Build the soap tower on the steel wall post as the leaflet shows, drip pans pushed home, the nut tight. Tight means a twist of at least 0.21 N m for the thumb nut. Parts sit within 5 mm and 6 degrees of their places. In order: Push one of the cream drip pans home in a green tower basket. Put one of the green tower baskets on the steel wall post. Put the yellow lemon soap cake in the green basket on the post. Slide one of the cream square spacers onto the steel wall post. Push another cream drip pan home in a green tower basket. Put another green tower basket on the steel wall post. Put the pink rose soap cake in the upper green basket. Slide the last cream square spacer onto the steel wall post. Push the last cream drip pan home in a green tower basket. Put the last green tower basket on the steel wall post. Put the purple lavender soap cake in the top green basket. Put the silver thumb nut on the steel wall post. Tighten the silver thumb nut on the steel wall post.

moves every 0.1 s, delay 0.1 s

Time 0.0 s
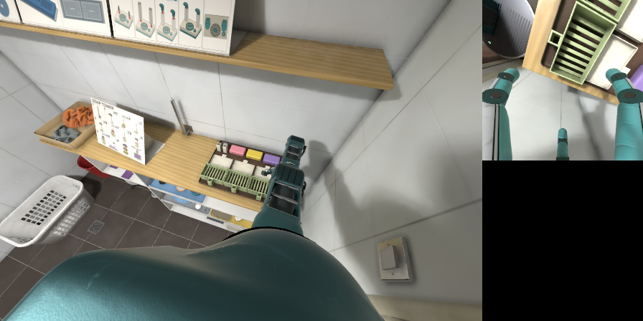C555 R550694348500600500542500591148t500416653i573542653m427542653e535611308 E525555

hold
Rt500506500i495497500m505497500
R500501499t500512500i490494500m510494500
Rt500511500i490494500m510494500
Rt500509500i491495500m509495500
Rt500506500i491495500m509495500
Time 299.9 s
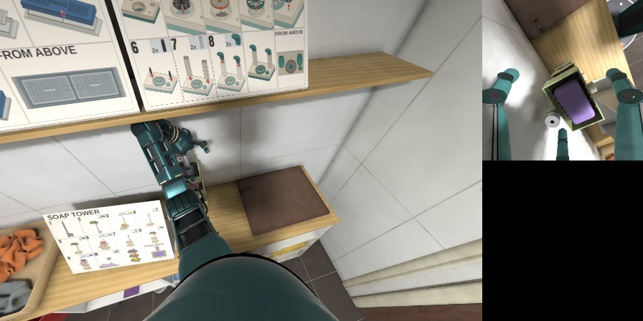C549 R450636364508600502431507428148t500416652i573542653m427542653e464612302 E501549

R504508503
R505504504
R505502503
R503500505
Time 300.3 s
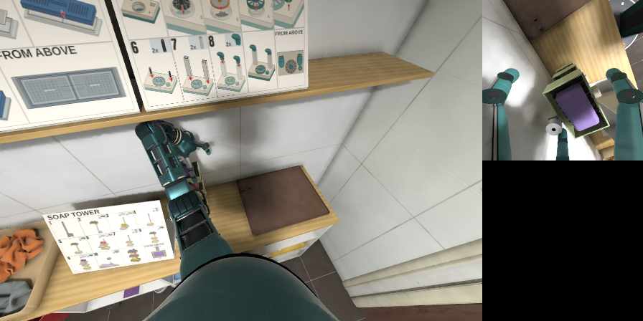C549 R452639366508600502431507428148t500416652i573542653m427542653e466613302 E501549

R500500510
R500500514
R504500516
R508500515m503498501
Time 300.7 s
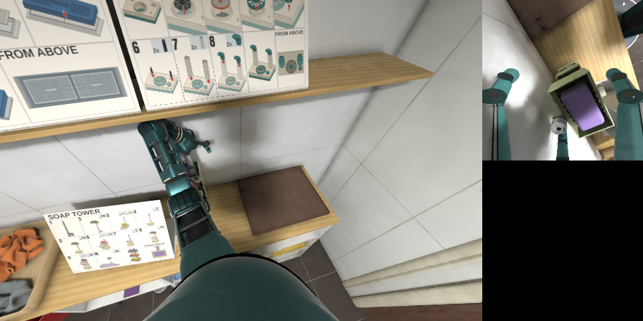C549 R452639369508600502432507427148t500416652i573542653m425543652e466611304 E501549

R512500511
R514500506m506497502
R515500502m507496503
R515499497m508495503
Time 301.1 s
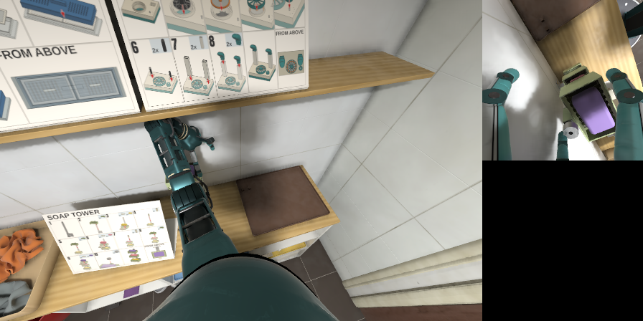C549 R456639373508600502431507428148t500416652i573542653m422545650e468609306 E501549

R514499492m509495504
R511500488m509495504
R507499485m507496503
R502499484
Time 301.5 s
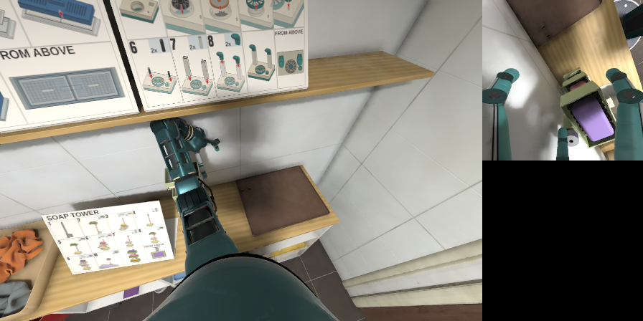C549 R461639370508600502430507429148t500416652i573542653m430540654e470613304 E501549

R497499485m499500500
R493500488m496502499
R490499492m495503498
R488500495
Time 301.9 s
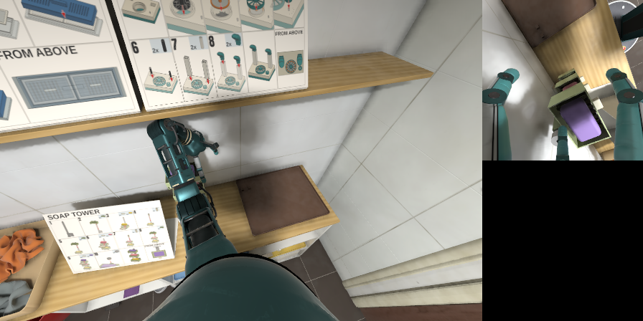C549 R460639366508600502431507428148t500416652i573542653m432539655e470617302 E501549

R486500498m493504497
R485500502m491505496
R485501507m489506496
R488501512m488507495
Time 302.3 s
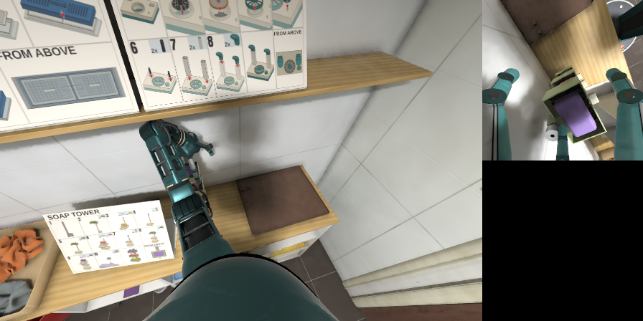C549 R454639364508600501431507428147t500416652i573542653m433538655e467616302 E501549

R492501516m488507495
R498500517m493504496
R503500515m499500499
R507500512m504498502
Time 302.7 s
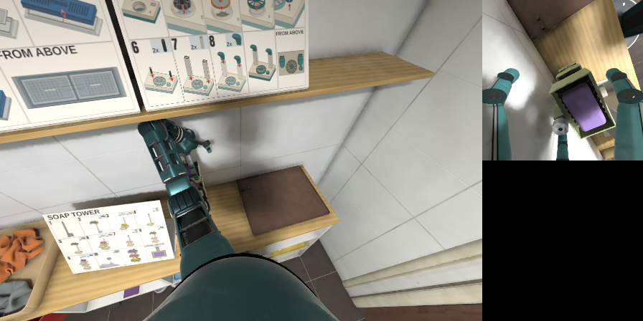C549 R452639369508600502431507428148t500416652i573542653m421545650e466611303 E501549

R509500509m505497503
R511499505m505497503
R513500502m506496503
R515500499m508495504
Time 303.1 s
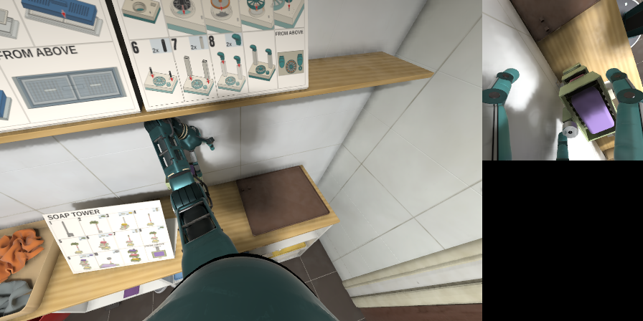C549 R456639373508600502431507428148t500416652i573542653m421546650e468609306 E501549

R515500494m509495504
R513500488m510494504
R509500484m510494504
R502499483
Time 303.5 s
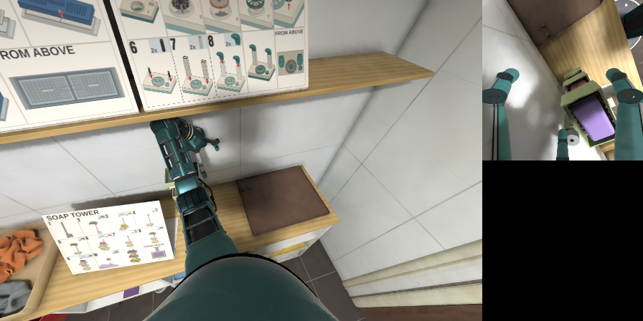C549 R460639371508600503430507429148t500416652i573542653m426543652e470613304 E501549

R496499484m501499501
R493500488m497502499
R491500491m495503498
R489500494
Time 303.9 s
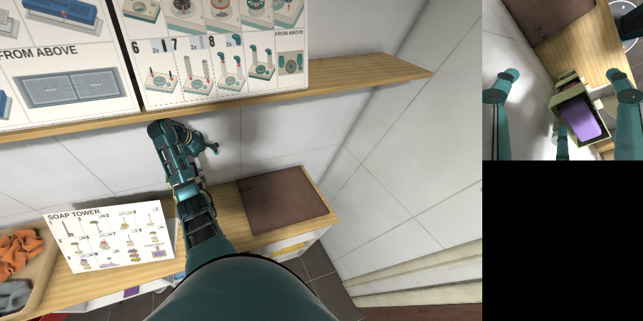C549 R460639366508600502431508428147t500416652i573542653m433539655e470617302 E501549

R487500498m493504497
R485500502m491505496
R484501506m489506496
R487501511m488507495
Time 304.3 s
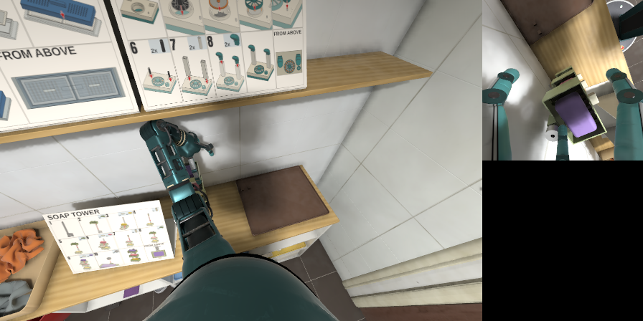C549 R454639364508600501431507428147t500416652i573542653m433538655e467616302 E501549

R491501516m488507495
R498501517m492505496
R503501515m499501499
R506499512m504497502
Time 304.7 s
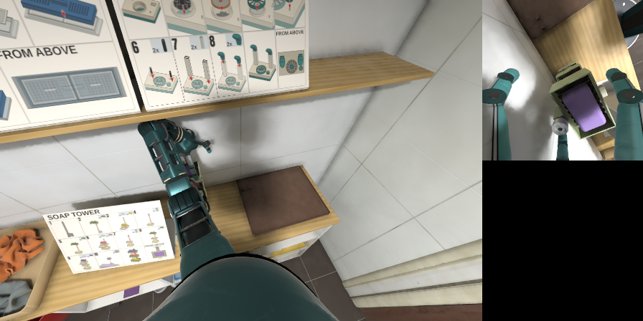C549 R452640369509600502431507428148t500416652i573542653m421545650e466611303 E501549

R509499509m506497503
R511499506m505497502
R513500503m506497503
R515500499m507496503
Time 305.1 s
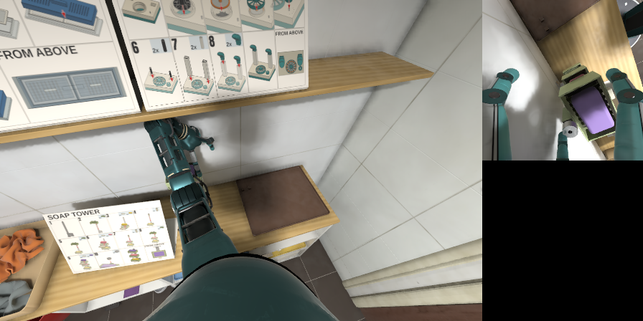C549 R456639373508600502431507428148t500416652i573542653m422545650e468609306 E501549

R515500494m509495504
R513500489m510494504
R509500485m510494504
R504500487m507496503
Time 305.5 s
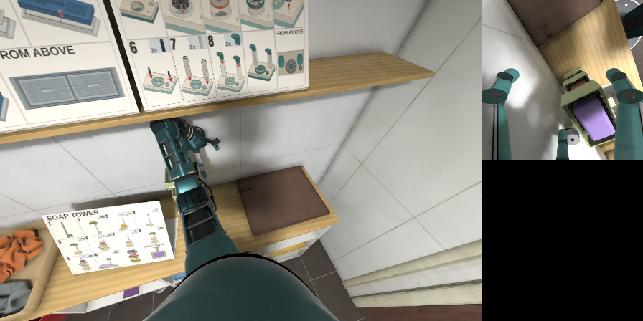C549 R461639371508600502430507429148t500416652i573542653m428541653e470612304 E501549

R500500493
Rm497502499
Rm495503498
hold
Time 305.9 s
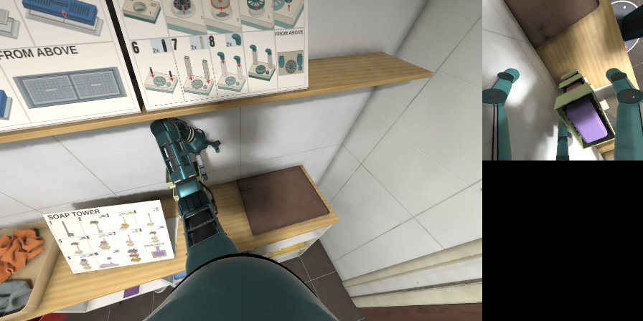C549 R461639369508600502431507428148t500416652i573542653m431540654e471615304 E501549

Rm495503498
Rm495503498
R499498500
R499498500m495503498
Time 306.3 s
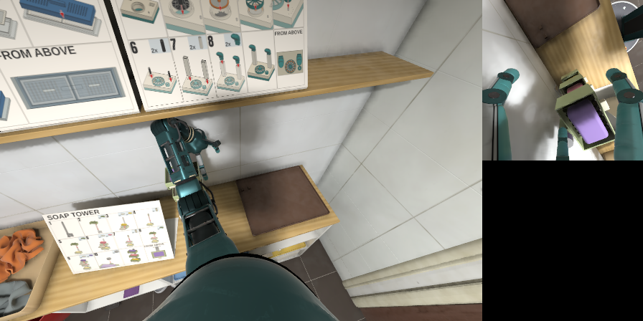C549 R461640369508600502431507428148t500416652i573542653m429541653e471615303 E501549

hold
Rm494503497
Rm494504497
R499500498
R497499493m493504497
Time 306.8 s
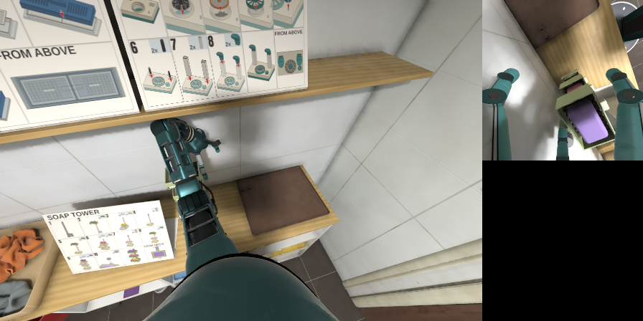C549 R461639369509600502431507428148t500416652i573542653m429541653e471615304 E501549

R495499489
R491499488m493504497
R488499490m492504496
R485500494
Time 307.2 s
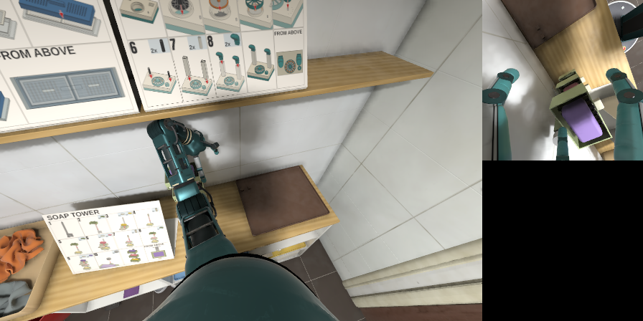C549 R460639365508600502430507429148t500416652i573542653m430540654e469616302 E501549

R483500498m489506495
R483501504m487507494
R485501509m487508494
R490501514
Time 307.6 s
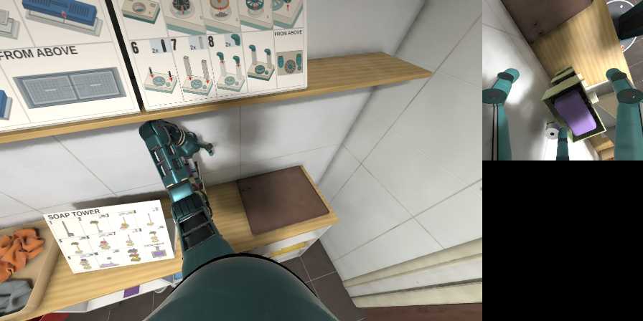C549 R455639364508600502431507428148t500416652i573542653m428541653e467615302 E501549

R495501515m494503497
R500501514m504498502
R504500512m507496504
R507499510m507496504
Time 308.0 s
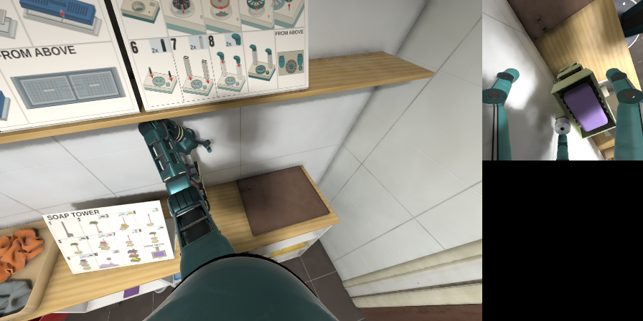C549 R452639370508600502431507428148t500416652i573542653m421546650e466611304 E501549

R509499508m505497502
R512500506m506497502
R515501502m507496503
R515501497m507496503
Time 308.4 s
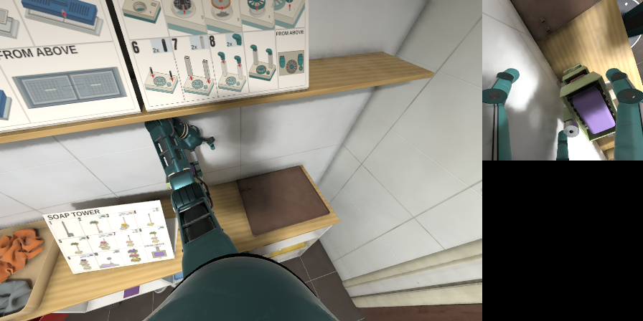C549 R457639373508600502431507428148t500416652i573542653m424544651e468609306 E501549

R514500492
R510499487m507496503
R506499485m506497502
R500500484
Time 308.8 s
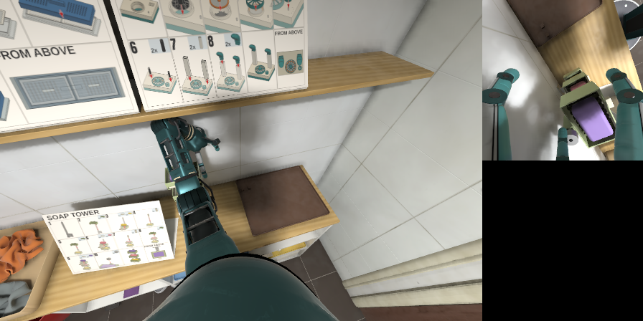C549 R461639370508600502430507429148t500416652i573542653m430541654e470613305 E501549

R496499486m499500500
R493499488m496502499
R491499491
R488500495m494504498
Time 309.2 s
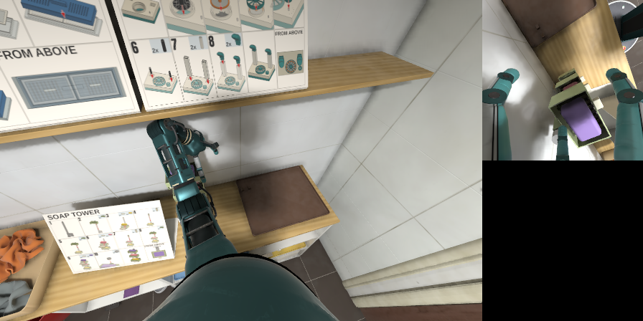C549 R460639366508600502431507428148t500416652i573542653m432539655e470616302 E501549

R486500499m493504497
R484501503m491505496
R485501507m488507495
R488501513m487508494
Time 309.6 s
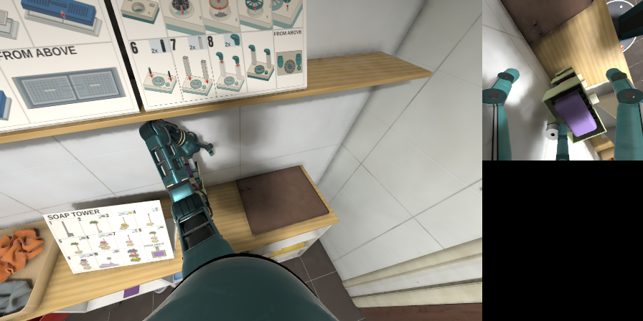C549 R455639364508600501431507428146t500416652i573542653m434538655e467615302 E501549

R493501517m487507494
R499501518m492505496
R503501515m499500499
R507499511m505497502
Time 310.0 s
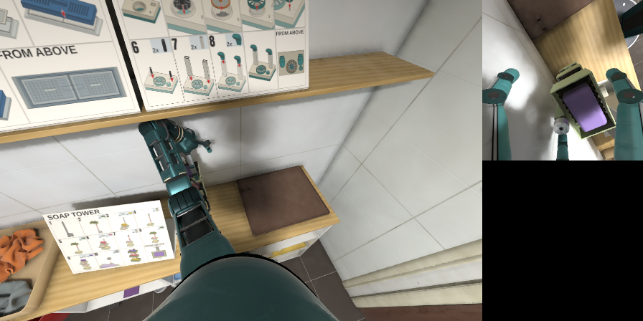C549 R452640370508600502431507428148t500416652i573542653m420546649e466611303 E501549

R510499508m506496503
R511499505
R513500502m506497503
R515500498m508496504
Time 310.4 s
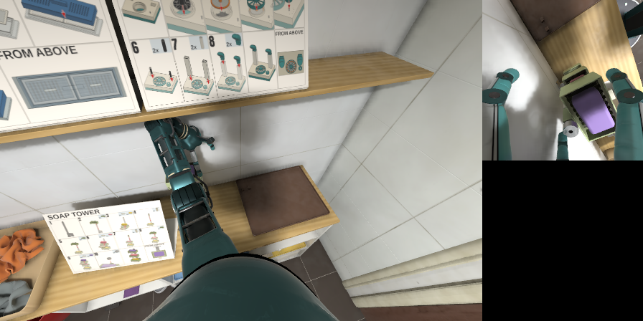C549 R456639373508600502431507428148t500416652i573542653m421545650e468609306 E501549

R515500494m509495505
R512500488m510494505
R507500484m509495504
R501500483
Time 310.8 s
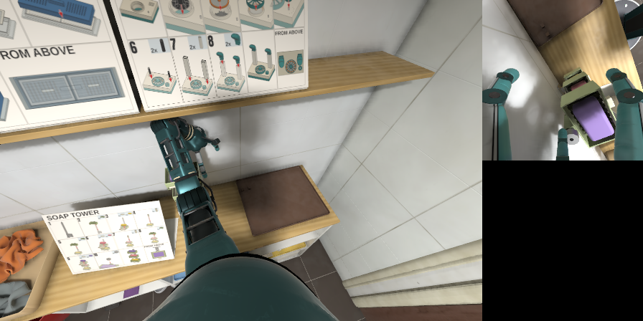C549 R461639371508600502430507429148t500416652i573542653m429541654e470613304 E501549

R497499485m501499500
R493499488m497502498
R491500491m495503498
R489500495
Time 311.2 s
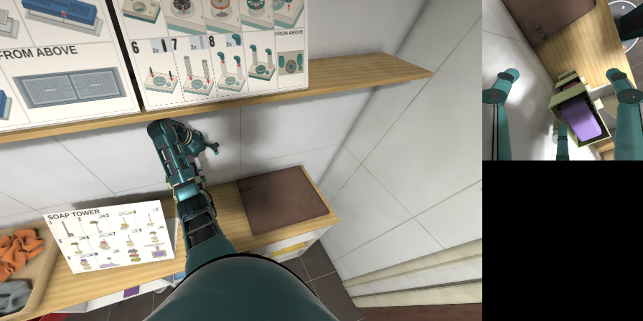C549 R460639365508600502431507428147t500416652i573542653m433539655e470616302 E501549

R487500498m493504497
R484500502m491505496
R484501506m489507495
R487501512m487508495
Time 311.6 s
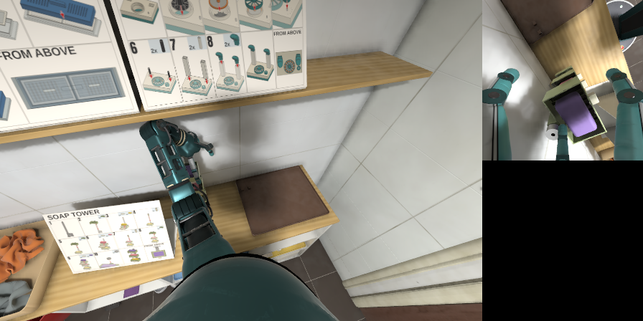C549 R454639365508600501431507428146t500416652i573542653m435538655e467616302 E501549

R492501516m486508494
R498501519m490506495
R503501516m498501499
R507499512m504497502
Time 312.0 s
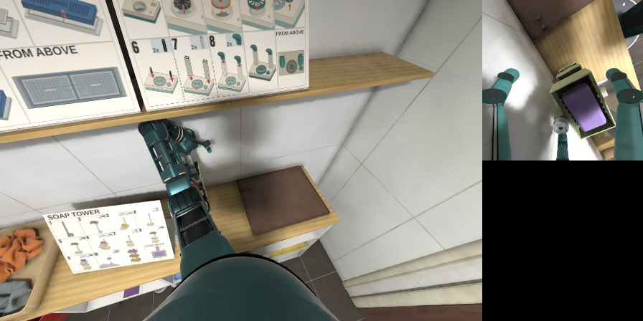C549 R452640370509600502431507428148t500416652i573542653m420546649e466611303 E501549

R510499508m506496503
R511499505
R512500502m506497503
R514501499m507496503
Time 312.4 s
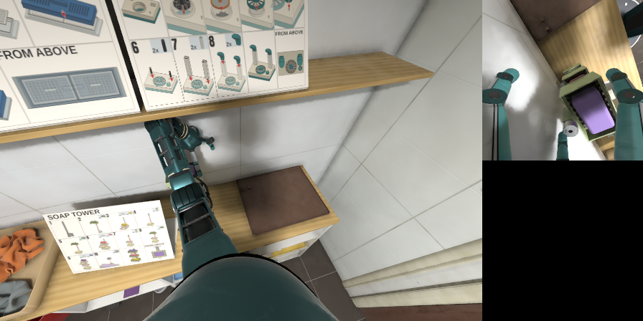C549 R456639373508600502431507428148t500416652i573542653m422545650e468609306 E501549

R515500494m508495504
R513500489m510494504
R509500487m510494504
R503500490
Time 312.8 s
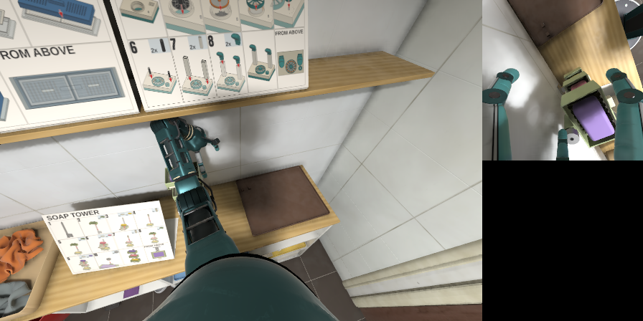C549 R461639371508600502430507429148t500416652i573542653m428541653e470613304 E501549

R500500495m502499501
Rm497502499
R500501501m495503499
hold
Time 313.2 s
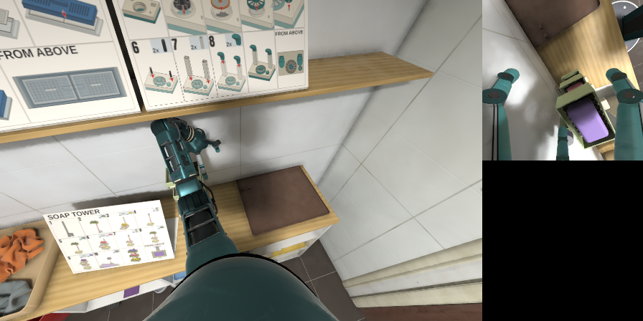C549 R461639370508600502431507428148t500416652i573542653m431540654e471614304 E501549

Rm495503498
R499499496
R497499490m496502498
R494499487m495503497
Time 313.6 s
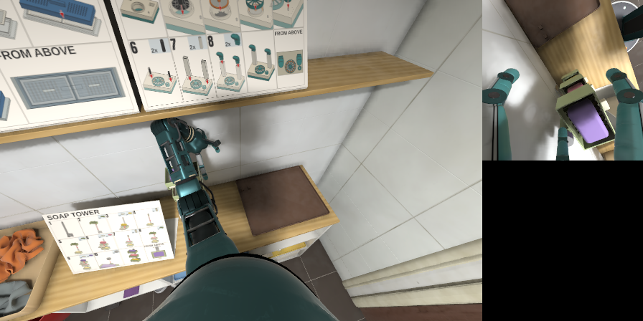C549 R461639369508600502431507428148t500416652i573542653m430541654e471615304 E501549

R491499488
R488499491m493504497
R486500494m492505496
R484500499m490506496
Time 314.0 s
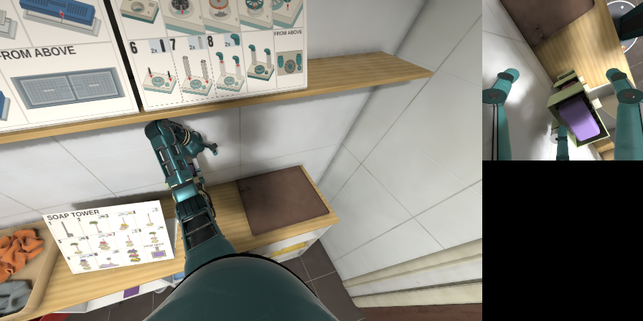C549 R458639364508600502431507428148t500416652i573542653m432539654e469617301 E501549

R483501505m488507495
R486501510m488507494
R490501514m489507494
R495501516
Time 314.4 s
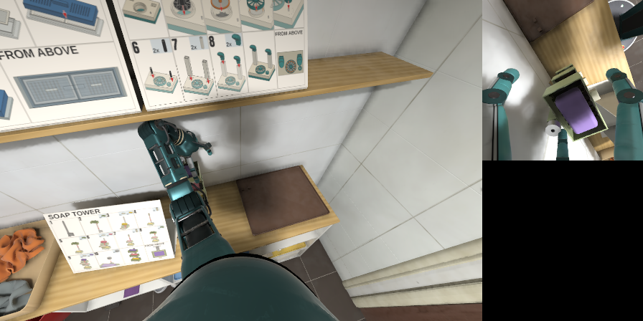C549 R453639366509600502432507427148t500416652i573542653m424544651e467614302 E501549

R500500515m499500500
R505499513m505497503
R508499510m507496504
R510500507
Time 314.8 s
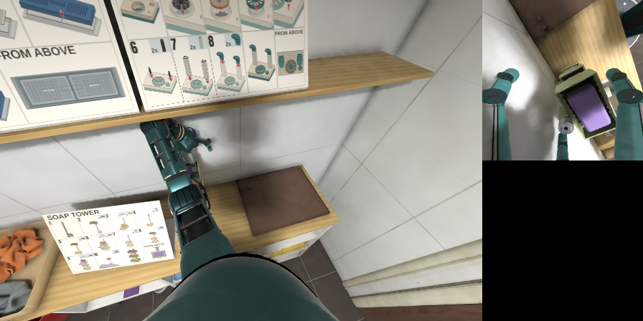C549 R453639371508600502431507428148t500416652i573542653m421546649e466610305 E501549

R512500505m505497503
R514500501m507496503
R515501496m508495504
R513500491m507496503
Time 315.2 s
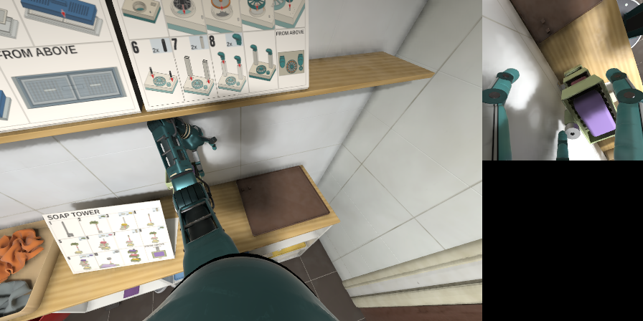C549 R458639373508600502431507428148t500416652i573542653m423544651e469610306 E501549

R510500487m508496503
R505500488
R501500493m503498501
Rm499501500
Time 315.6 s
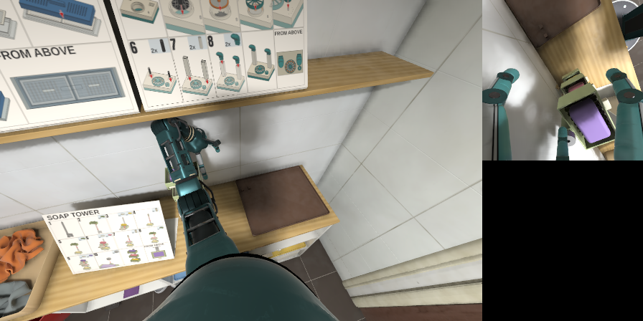C549 R461639370508600502430507429148t500416652i573542653m430540654e470614304 E501549

Rm497502499
Rm496502499
Rm495503498
R500500498
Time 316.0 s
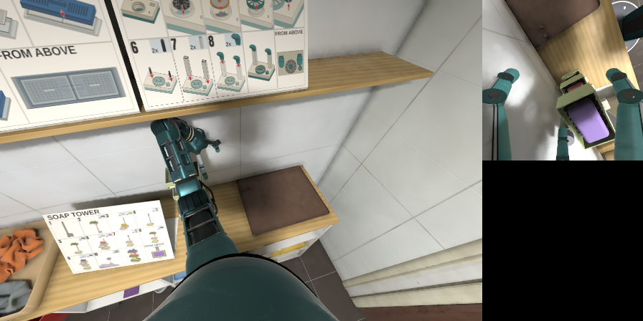C549 R461639370508600502431507428148t500416652i573542653m430540654e471614304 E501549

R498499493m495503498
R496499489m495503498
R493499488m495503497
R490499489m494503497
